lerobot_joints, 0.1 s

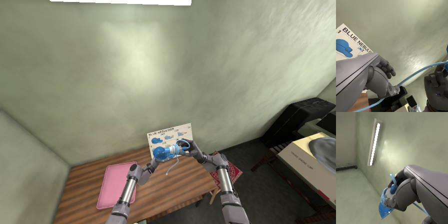R joints 38 2 48 124 -81 -22, 589 -24 490, -39 87 30, 86 23 46, 28, tips 14 24 125, 22 66 125, 5 68 126, -12 43 56, -28 40 51. L joints 24 0 56 112 -45 -20, 638 35 334, 19 -97 15, -98 -20 -5, 28, tips 15 -25 125, 22 -67 125, 5 -68 125, -11 -40 66, -27 -38 60. Torso joints 704. Base. Head 6 40. Camera 245 9 1028, 76 8 -64, 10 -99 0
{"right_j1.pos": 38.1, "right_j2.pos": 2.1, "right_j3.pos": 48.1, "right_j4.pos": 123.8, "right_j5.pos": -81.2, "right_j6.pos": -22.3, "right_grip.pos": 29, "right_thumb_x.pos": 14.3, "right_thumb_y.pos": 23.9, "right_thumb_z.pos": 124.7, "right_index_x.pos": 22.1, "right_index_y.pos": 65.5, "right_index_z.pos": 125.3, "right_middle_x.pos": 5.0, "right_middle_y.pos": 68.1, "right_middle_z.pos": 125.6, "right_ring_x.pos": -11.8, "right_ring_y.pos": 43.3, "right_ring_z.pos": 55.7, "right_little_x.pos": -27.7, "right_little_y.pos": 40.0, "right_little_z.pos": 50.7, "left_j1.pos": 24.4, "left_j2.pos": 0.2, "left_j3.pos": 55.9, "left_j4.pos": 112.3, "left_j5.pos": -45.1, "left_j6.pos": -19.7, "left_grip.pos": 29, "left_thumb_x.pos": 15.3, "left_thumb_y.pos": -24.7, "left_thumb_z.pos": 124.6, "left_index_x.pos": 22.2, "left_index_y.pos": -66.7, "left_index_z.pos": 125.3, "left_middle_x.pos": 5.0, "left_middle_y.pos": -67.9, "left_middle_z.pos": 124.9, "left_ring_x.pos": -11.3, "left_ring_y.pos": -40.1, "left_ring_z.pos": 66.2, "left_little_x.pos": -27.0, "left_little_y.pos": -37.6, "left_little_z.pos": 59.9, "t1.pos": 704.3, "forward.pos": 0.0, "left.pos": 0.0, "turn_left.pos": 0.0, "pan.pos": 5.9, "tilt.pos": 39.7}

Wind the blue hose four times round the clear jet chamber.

{"right_j1.pos": 38.1, "right_j2.pos": 2.1, "right_j3.pos": 48.1, "right_j4.pos": 123.8, "right_j5.pos": -81.2, "right_j6.pos": -22.3, "right_grip.pos": 14, "right_thumb_x.pos": 16.4, "right_thumb_y.pos": 44.9, "right_thumb_z.pos": 118.7, "right_index_x.pos": 21.1, "right_index_y.pos": 56.5, "right_index_z.pos": 122.5, "right_middle_x.pos": 5.0, "right_middle_y.pos": 57.1, "right_middle_z.pos": 121.6, "right_ring_x.pos": -11.6, "right_ring_y.pos": 43.3, "right_ring_z.pos": 55.6, "right_little_x.pos": -27.4, "right_little_y.pos": 39.7, "right_little_z.pos": 51.4, "left_j1.pos": 25.0, "left_j2.pos": -1.3, "left_j3.pos": 55.3, "left_j4.pos": 111.4, "left_j5.pos": -44.3, "left_j6.pos": -20.2, "left_grip.pos": 26, "left_thumb_x.pos": 15.3, "left_thumb_y.pos": -26.1, "left_thumb_z.pos": 124.6, "left_index_x.pos": 22.2, "left_index_y.pos": -67.6, "left_index_z.pos": 124.8, "left_middle_x.pos": 5.0, "left_middle_y.pos": -66.3, "left_middle_z.pos": 124.5, "left_ring_x.pos": -11.4, "left_ring_y.pos": -40.1, "left_ring_z.pos": 65.3, "left_little_x.pos": -27.2, "left_little_y.pos": -37.6, "left_little_z.pos": 58.9, "t1.pos": 704.3, "forward.pos": 0.1, "left.pos": 0.1, "turn_left.pos": 0.0, "pan.pos": 5.8, "tilt.pos": 39.8}
